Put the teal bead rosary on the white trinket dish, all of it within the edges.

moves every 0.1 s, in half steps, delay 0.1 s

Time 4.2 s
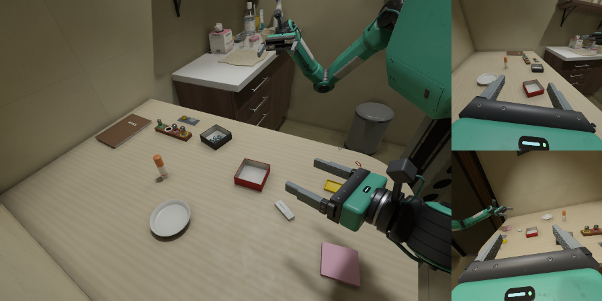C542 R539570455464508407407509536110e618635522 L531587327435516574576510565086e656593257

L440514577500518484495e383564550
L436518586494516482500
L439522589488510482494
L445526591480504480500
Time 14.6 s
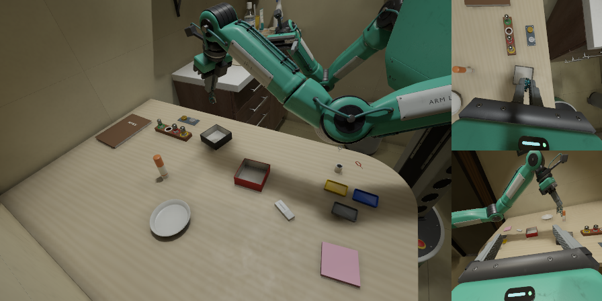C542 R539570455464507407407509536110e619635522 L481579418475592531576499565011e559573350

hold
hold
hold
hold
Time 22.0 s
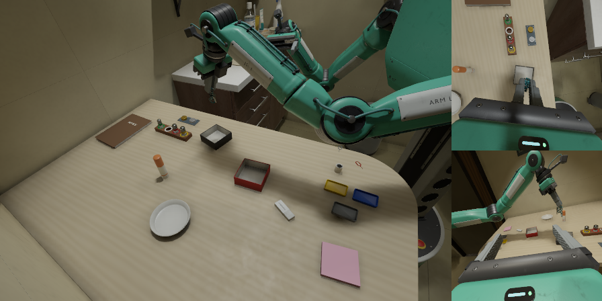C542 R539570455464507407407509536110e619635522 L480580417475592531576499565011e559574349

L480516437499486502500e507526483
L475522425499484502500e508528479
L471524414501482502500
L471528407501480502500
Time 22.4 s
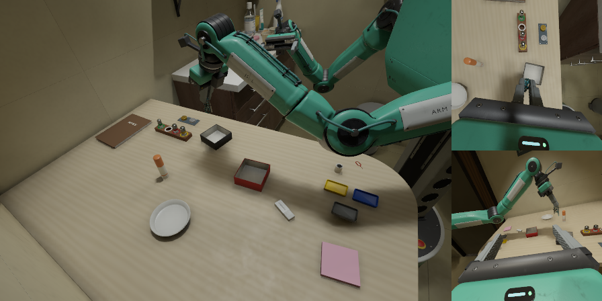C542 R539570455464507407407509536110e619635522 L477583407471591529571499571011e560579345

L469528405499478502500e509520467
L469526407499478502500e507516473
L468526409501478502500e507514473
L469526407501480502500
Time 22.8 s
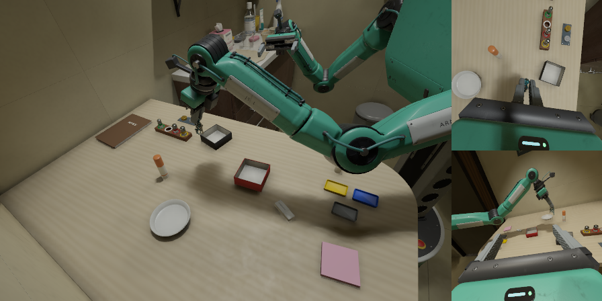C542 R539570455464507407407509536110e619635522 L470589389467591525560499580010e562583337

L469526407499480502500
L469526405499478502500
L470528409501478502500
L471530407501480502500
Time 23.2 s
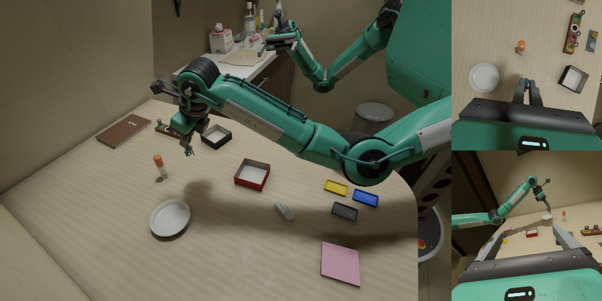C542 R539570455464507407407509536110e619635522 L461595367462590520546500589010e564585331

L470530411499480504500
L471530414499478504500
L474532421499478502500e499494498
L476530425501480502500e498494501
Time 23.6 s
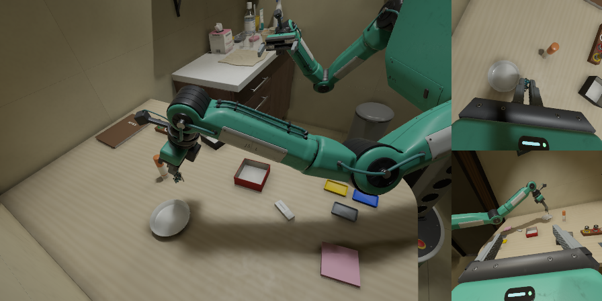C542 R539570455464507407407509536110e619635522 L455602348458589514532500595010e565585326

L481526441499484502500
L486520453499488502500
L493510471499492502500
L498504483
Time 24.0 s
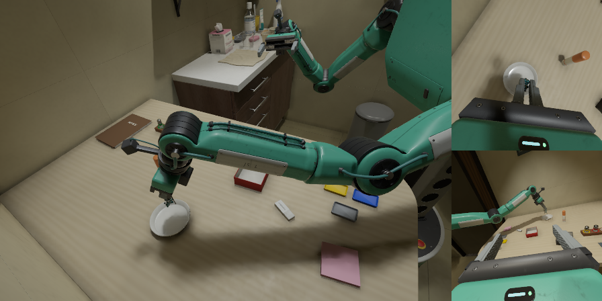C542 R539570455464507407407509536110e619635522 L450608335455589510521500598010e564583325

hold
L502498499500498500500
hold
hold
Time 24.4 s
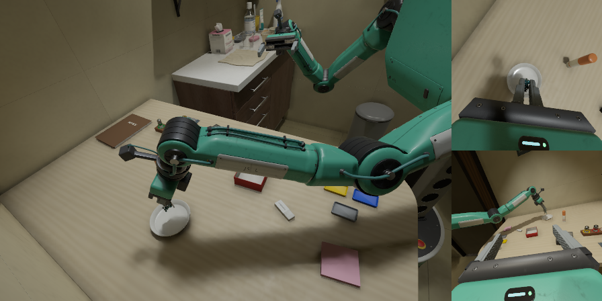C542 R539570455464507407407509536110e619635522 L449609333455589509518500598010e564583325

hold
hold
L504498501
L503498503
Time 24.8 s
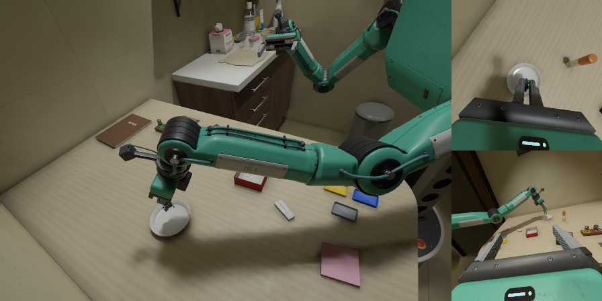C542 R539570455464507407407509536110e619635522 L449609333455589508518500598010e564583325

hold
hold
hold
hold
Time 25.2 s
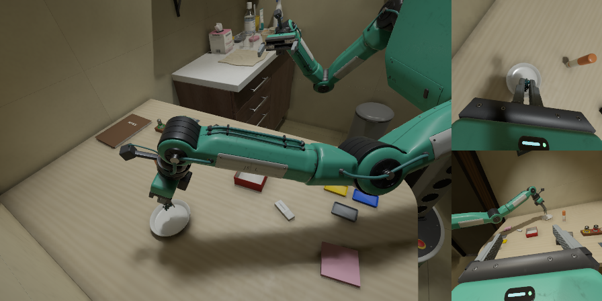C542 R539570455464507407407509536110e619635522 L449609334455589508518500598010e564583325

hold
hold
L504502499
L502510499
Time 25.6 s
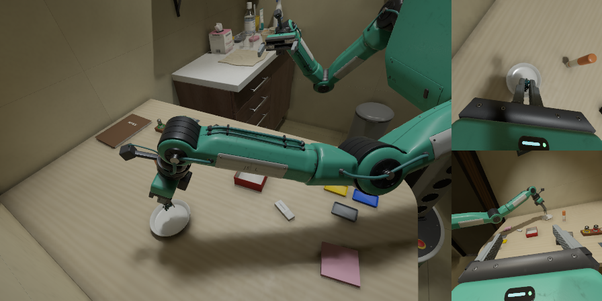C542 R539570455464507407407509536110e619635522 L449609334455589508518500598010e564583325

L503526497
L503538497
L501546496500500500500
L499546498
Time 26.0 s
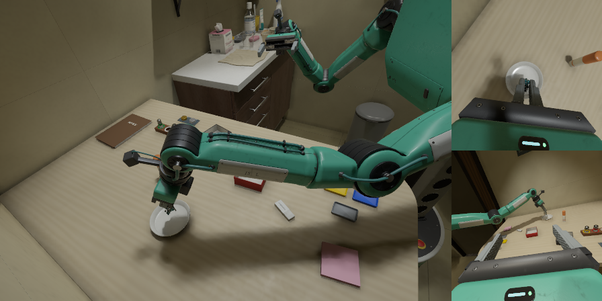C542 R539570455464507407407509536110e619635522 L449615333455589508518500598010e565585325

L498542499
L496536501
L491530502
L491526502
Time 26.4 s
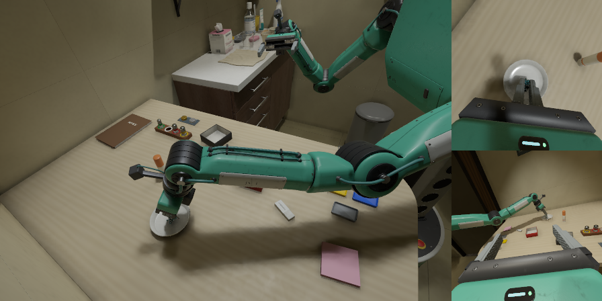C542 R539570455464507407407509536110e619635522 L448624333455589509518500598010e565587327

L496520501
L498518499
L500512500
L502506501
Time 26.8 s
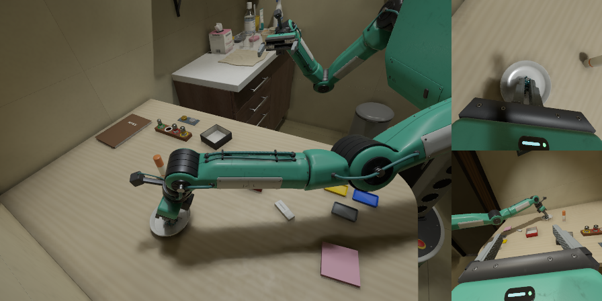C542 R539570455464507407407509536110e619635522 L446629333455589509518500598010e564585330

hold
hold
hold
hold
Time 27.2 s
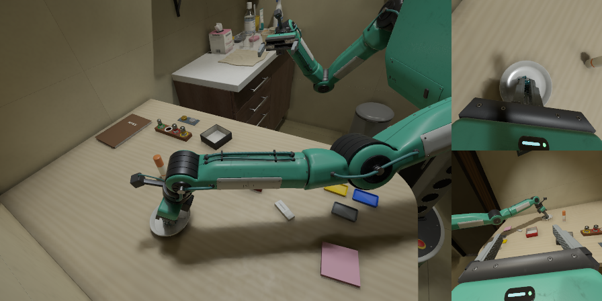C542 R539570455464507407407509536110e619635522 L446630333455589508518500598010e564585330

hold
L504500501500500500522
hold
hold
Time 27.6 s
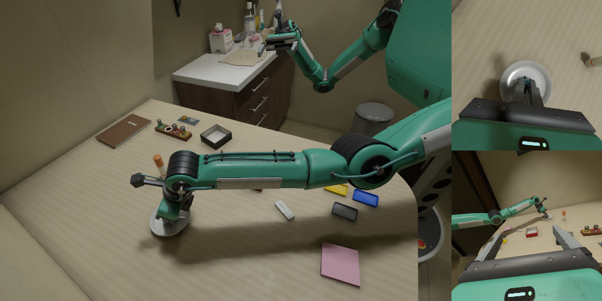C542 R539570455464507407407509536110e619635522 L446630334455589508518500598020e564585330

hold
L502498499
L502494499
L504490499
